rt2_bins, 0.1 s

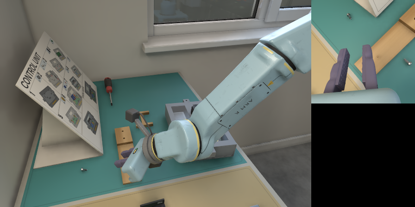R 713 -319 74, 66 -48 -58, -59 -81 -1, 22. Base. Camera 738 65 495, -22 -80 -57, -97 26 1

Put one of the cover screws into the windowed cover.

0 145 121 125 126 126 141 176 128 128 128
